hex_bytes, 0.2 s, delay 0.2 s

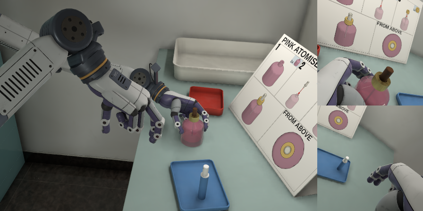R -40 411 547, 0 100 0, 99 0 -17, 78, tips 15 -1 124, 24 91 126, 6 95 125, -10 40 66, -22 39 60. L 124 601 824, 26 47 -84, -95 0 -30, 59, tips 15 -11 124, 24 -84 125, 6 -85 125, -10 -40 63, -21 -39 57. Camera 1449, 2 54 84, 100 -4 0

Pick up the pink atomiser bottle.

8E57F685C7FE7F89BE83F8008507F98007EA8008007D58008008008008008008008B18117B48008008008D97FB85E82B80A7D280D7FD7DE8118018017E07F68007F1
